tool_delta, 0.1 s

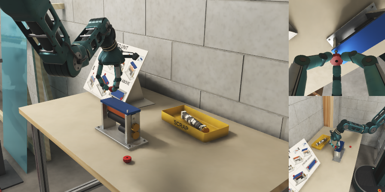R -126 377 1176, -2 100 -2, -47 -3 -88, 22, tips 0 -20 151, 16 9 151, -16 9 151. Base. Camera 552, 0 33 94, 100 0 0

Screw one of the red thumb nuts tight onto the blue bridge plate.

R501499504500500500485t500506498i491495496m509496496 B500500500
